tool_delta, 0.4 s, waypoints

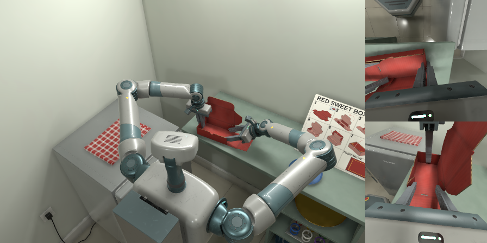R 128 1294 1193, -69 58 43, 53 0 85, 64. L -9 1289 1275, 7 99 10, -85 0 52, 5. Base. Camera 1316, -6 70 71, 100 9 0

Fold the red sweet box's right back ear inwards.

R537499470500501500467 L500500501500500500495 B500500500
